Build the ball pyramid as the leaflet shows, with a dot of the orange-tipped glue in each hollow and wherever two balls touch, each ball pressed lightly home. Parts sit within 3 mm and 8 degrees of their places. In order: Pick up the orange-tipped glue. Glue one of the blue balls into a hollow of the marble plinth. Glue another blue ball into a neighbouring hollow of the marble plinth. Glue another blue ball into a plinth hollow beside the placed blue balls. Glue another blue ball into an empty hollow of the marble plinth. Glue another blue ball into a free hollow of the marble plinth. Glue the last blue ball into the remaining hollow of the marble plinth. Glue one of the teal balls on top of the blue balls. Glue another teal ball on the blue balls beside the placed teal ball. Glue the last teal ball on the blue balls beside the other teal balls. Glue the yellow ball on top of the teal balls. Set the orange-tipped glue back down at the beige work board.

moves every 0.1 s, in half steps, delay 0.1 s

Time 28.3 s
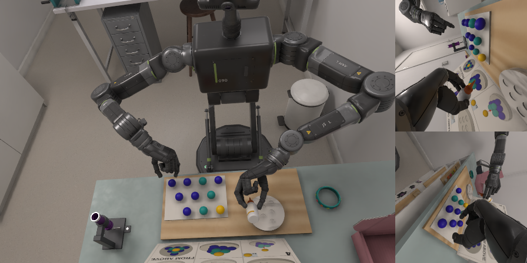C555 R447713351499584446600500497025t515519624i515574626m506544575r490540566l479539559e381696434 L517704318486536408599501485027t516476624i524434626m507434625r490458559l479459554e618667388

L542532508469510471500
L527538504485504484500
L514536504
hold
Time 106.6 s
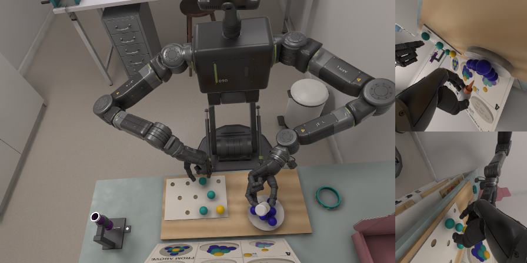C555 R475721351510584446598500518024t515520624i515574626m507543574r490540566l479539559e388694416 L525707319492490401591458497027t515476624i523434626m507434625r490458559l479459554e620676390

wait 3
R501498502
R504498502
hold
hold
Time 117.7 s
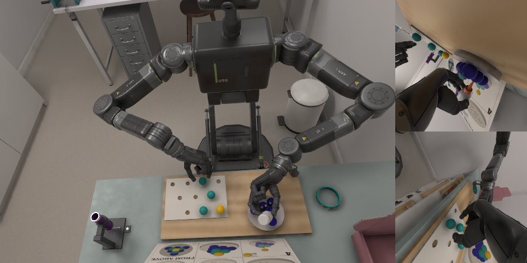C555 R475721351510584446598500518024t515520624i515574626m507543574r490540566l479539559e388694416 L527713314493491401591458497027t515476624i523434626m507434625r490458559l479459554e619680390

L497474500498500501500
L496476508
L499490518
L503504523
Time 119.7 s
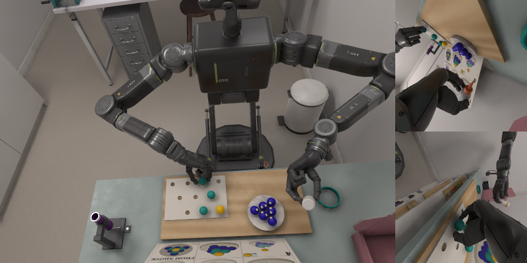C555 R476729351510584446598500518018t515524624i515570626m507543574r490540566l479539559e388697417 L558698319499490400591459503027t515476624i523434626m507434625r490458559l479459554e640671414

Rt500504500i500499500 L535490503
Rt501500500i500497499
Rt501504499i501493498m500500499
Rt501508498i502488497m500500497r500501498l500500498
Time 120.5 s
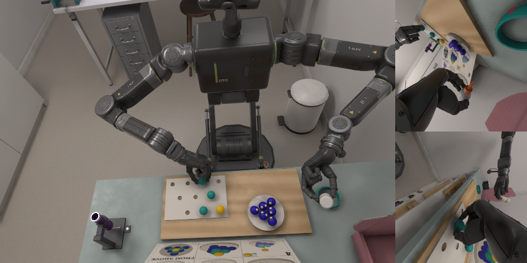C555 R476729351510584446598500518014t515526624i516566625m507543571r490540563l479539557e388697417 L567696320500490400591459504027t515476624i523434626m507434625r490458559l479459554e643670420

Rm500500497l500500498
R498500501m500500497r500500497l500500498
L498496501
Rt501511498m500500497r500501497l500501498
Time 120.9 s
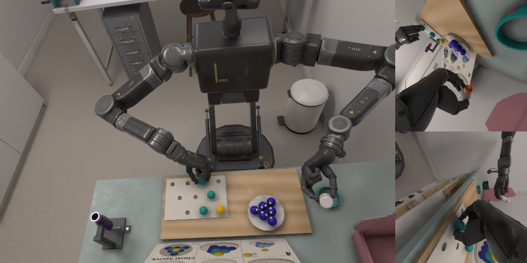C555 R475729351510584446598500519014t515526624i516566625m507543567r490540560l479540554e388697417 L567696320500490400591459504027t515476624i523434626m507434625r490458559l479459554e643670420

R498498501
L498498501
Rm500501498r500501499l500501498
R498488501
R498468501
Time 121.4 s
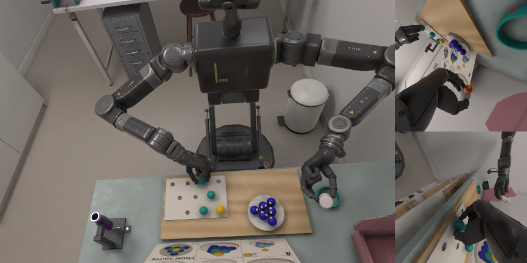C555 R475729351510584446598500518014t515526624i516566625m507544565r490541557l478541552e388697418 L567696320500490400591459504027t515476624i523434626m507434625r490458559l479459554e643670420

R505442496t502511497m500501499r499501499
R517420492
R541420478497500500500
R573440457e555490418
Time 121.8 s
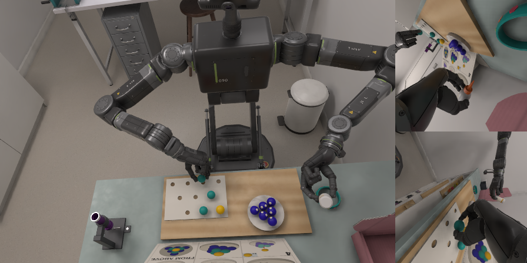C555 R476719350510584446598500518015t515526624i516566625m507545563r490542556l478542551e389694414 L567696320500490400591459504027t515476624i523434626m507434625r490458559l479459554e643670420

R596466441494502499500
R608480434494502499500
R611488434494502499500
R610488433494502499500
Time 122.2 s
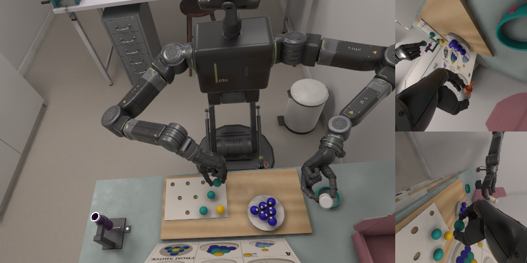C555 R493711339510582444598500518015t516526624i516566625m507545563r490542556l478542551e402694397 L567696320501490400591459504027t515476624i523434626m507434625r490458559l479459554e643670420

R608490434493502498500
R608488434493502498500
R604494438493502498500
R595498442493502498500
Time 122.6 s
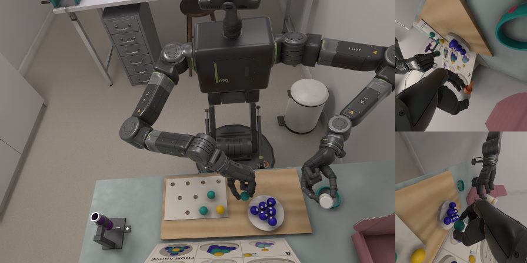C555 R515709326510581442599500517015t516526624i516566625m507545563r490542556l478542551e423693383 L567696320501490400591459504027t515476624i523434626m507434625r490458559l479459554e643670420

R573510457
R541520475
R515524490497500500500
R502518499
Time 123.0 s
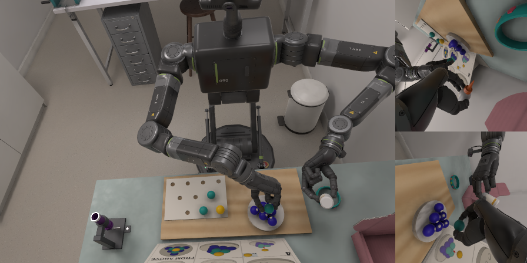C555 R530711317510579440599500516015t516526624i516566625m507545563r490542556l478542551e438692378 L567697320501490400591459504027t515476624i523434626m507434625r490458559l479459554e643670420

hold
R498502501
hold
hold
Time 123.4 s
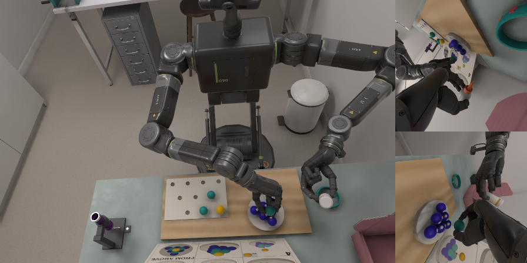C555 R530713316510579439599500516015t516526624i516566625m507545563r490542556l478542551e439694378 L567696320500490400591459504027t515476624i523434626m507434625r490458559l479459554e643670420

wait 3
R497496502
hold
R497496502
hold
hold
R501510502e500500500
R501522502
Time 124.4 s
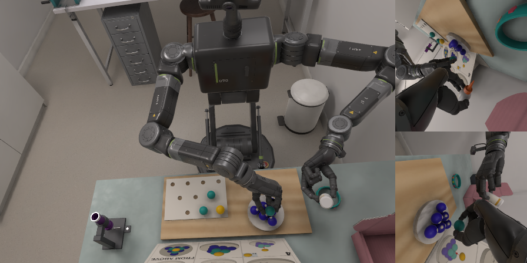C555 R530713316510579439599500516015t516526624i516566625m507545563r490542556l478542551e438694378 L567696320500490400591459504027t515476624i523434626m507434625r490458559l479459554e643670420

R500528500t500511498r500501500
R498526501
R498520501
R500514503
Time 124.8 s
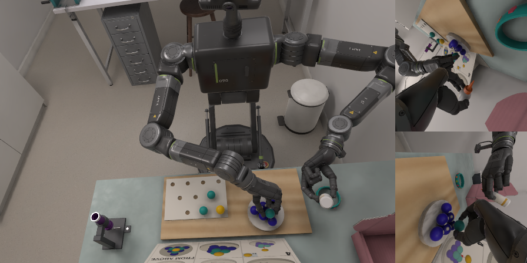C555 R531719316510579439599500516015t515526624i516566625m507545563r490543556l478542551e438695379 L567696320500490400591459504027t515476624i523434626m507434625r490458559l479459554e643670420

R498510504
R498510504
R500508503
hold
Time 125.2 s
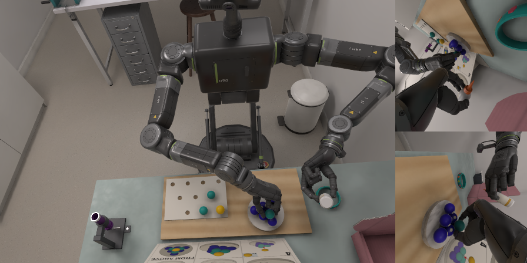C555 R531721316510579439599500516015t515526624i516566625m507545563r490543556l478542551e438697379 L567696320500490400591459504027t515476624i523434626m507434625r490458559l479459554e643670420

R497504502
R493504501
R494504499
R497504500
hold
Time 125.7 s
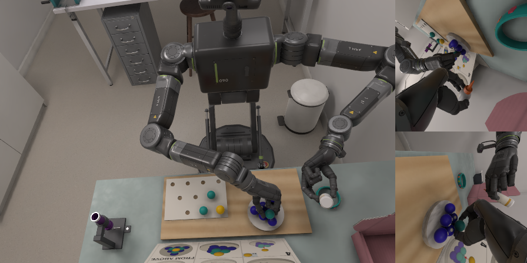C555 R531721316510579439599500516014t514526624i515566625m507545563r490543556l478542551e438697379 L567696320500490400591459504027t515476624i523434626m507434625r490458559l479459554e643670420

hold
R497500502
R497498502t502509498i501492498
R497496502t500503499i500497499
Rt500499500i500501500
Rt500499500i500501500
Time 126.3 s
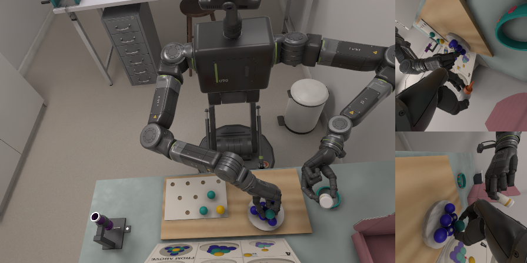C555 R531721316510579439599500516016t514526624i515567625m507545563r490543556l478542551e438697379 L567697320500490400591459504027t515476624i523434626m507434625r490458559l479459554e643670420

Rt500498500i500501500
Rt500498500i500502500
R498498501t500496500i500505500m500499502r500499501l500499501
Rm500499505r500500503
Rt501498500i500503500m500498507r500500504l500499504
Rm499499507r500499503l501499503
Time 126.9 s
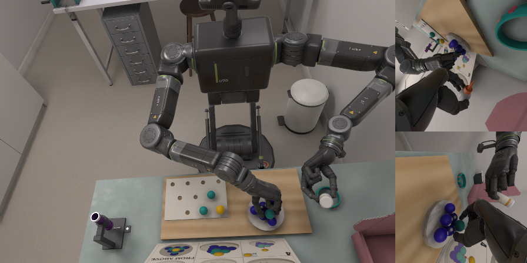C555 R531721316510579439599500516022t514521624i515572626m507544565r490542557l478541551e438697379 L567696320500490400591459504027t515476624i523434626m507434625r490458559l479459554e643670420

R498494504t501498500i500502500m499500506r500497504l501499506
R497478502r500498504
R494458502r500498504l500499504
R473446504m500500502r500500502l500500502
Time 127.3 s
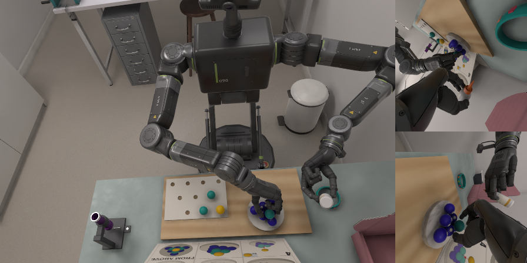C555 R531720316510579439599500516024t515520624i515574626m506543573r490540562l479540557e438697379 L567696320500490400591459504027t515476624i523434626m507434625r490458559l479459554e643670420

R443448509r500500502
R408470512502498499500
R386496517503496500500
R373514517503496500500
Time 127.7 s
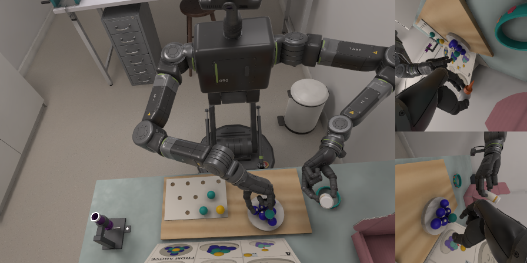C555 R521711318510579439599500516025t515519624i515575626m506543574r490540565l478539559e430693380 L567696320500490400591459504027t515476624i523434626m507434625r490458559l479459554e643670420

R373516517503496500500e407506551
R373516517503496500500
R377514516503496500500
R387518516504496502500
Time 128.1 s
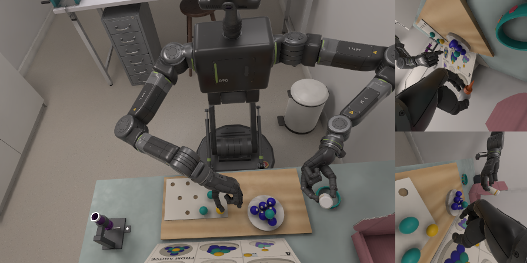C555 R497714321512580441598500519025t515519624i515575626m506543574r490540566l478539559e412695390 L567696320500490400591459504027t515476624i523434626m507434625r490458559l479459554e643670420

R400518513
R431524509
R459528507
R485520504
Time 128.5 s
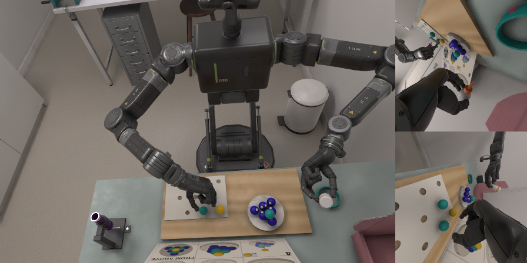C555 R478718323512581442598500521025t515519624i515575626m506543574r490540566l478539559e401697400 L567696320500490400591459504027t515476624i523434626m507434625r490458559l479459554e643670420

hold
R498498501
hold
hold
R500512503
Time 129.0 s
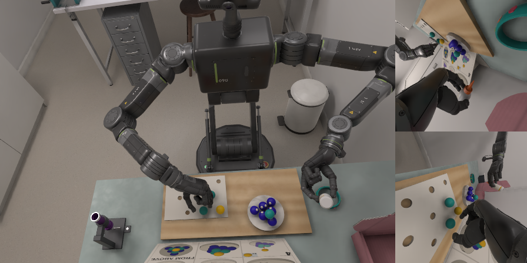C555 R476721323512581442598500521025t515519624i515575626m506543574r490540566l478539559e400698402 L567696320500490400591459504027t515476624i523434626m507434625r490458559l479459554e643670420

R501528502500498500500
R501536502
R500530500
R498518501
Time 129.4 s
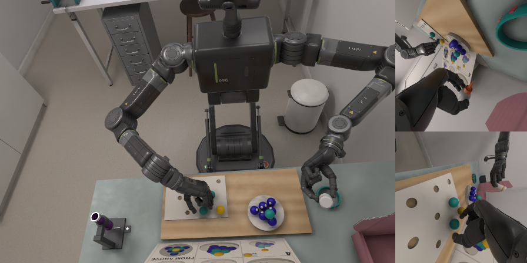C555 R476726323513581443598500522025t515519624i515575626m506543574r490540566l478539559e400700402 L567696320500490400591459504027t515476624i523434626m507434625r490458559l479459554e643670420

R500510503
hold
R500500503
hold
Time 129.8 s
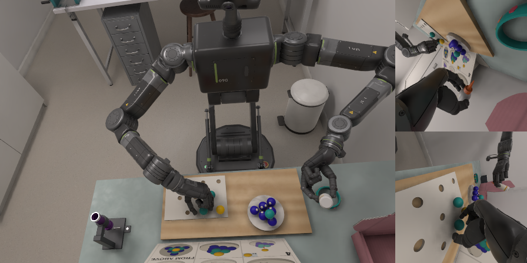C555 R476728323513581443598500522025t515519624i515575626m506543574r490540566l478539559e400701403 L567696320500490400591459504027t515476624i523434626m507434625r490458559l479459554e643670420

Rt500505500i500494500
hold
Rt500505500i500494500
Rt500504500i500494500
Rt500504500i500494500
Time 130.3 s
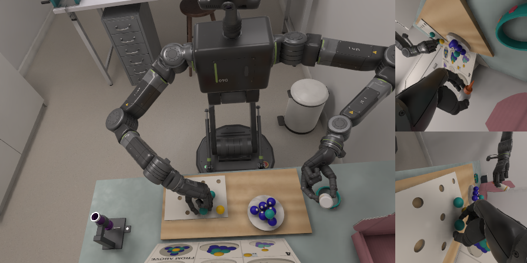C555 R476729323513581443598500522018t515524624i515570626m506543574r490540566l478539559e400701403 L567696320500490400591459504027t515476624i523434626m507434625r490458559l479459554e643670420

Rt500504500i500498500
Rt500501500i500496499
Rt500504499i501492498m500500499
R498498501t500508498i501487497m500500497r500500497l501500498
